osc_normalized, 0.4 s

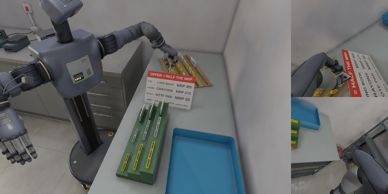R 369 -359 1155, 0 0 -100, 98 -17 0, 96, tips 15 -12 123, 21 106 124, 4 106 125, -13 107 122, -28 104 102. L 375 428 1095, 3 3 -100, -79 -61 -4, 0, tips 15 -41 124, 24 -55 125, 6 -55 125, -10 -42 56, -22 -42 51. Base. Camera 884 -344 1641, -51 55 -66, 74 67 -1

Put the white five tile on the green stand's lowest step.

[0.000, 0.000, 0.000, 0.000, 0.000, 0.000, -1.00, 0.000, 0.000, 0.000, 0.000, 0.000, 0.000, 0.000, 0.000, 0.000, 0.000, 0.000, 0.000, 0.000, 0.000, 0.000, 0.188, -0.573, -0.084, -0.002, -0.001, -0.071, 1.00, 0.000, 0.000, 0.000, 0.000, 0.000, 0.000, 0.000, 0.000, 0.000, 0.000, 0.000, 0.000, 0.000, 0.000, 0.000, 0.000, 0.000, 0.000]
